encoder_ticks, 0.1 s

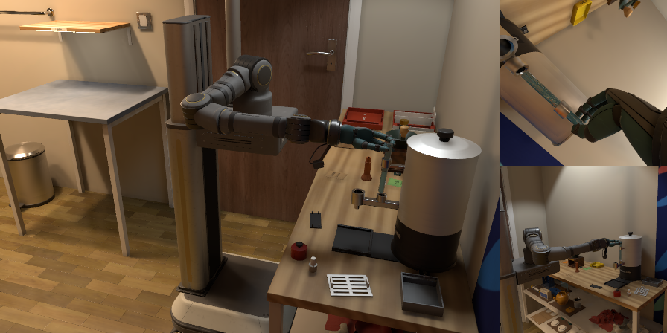R joints 117 104 87 110 -31 11 -161, 495 -329 272, 83 -56 -4, 56 83 2, 9, tips 12 28 104, 20 49 105, 5 50 105. Torso joints 578. Base. Camera 485 -1323 661, -28 86 -42, 95 31 -1
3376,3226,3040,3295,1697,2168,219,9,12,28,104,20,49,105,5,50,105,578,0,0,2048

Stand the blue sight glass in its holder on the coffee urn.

3388,3293,3055,3294,1645,2189,224,0,15,43,99,19,41,103,5,45,103,578,0,0,2048
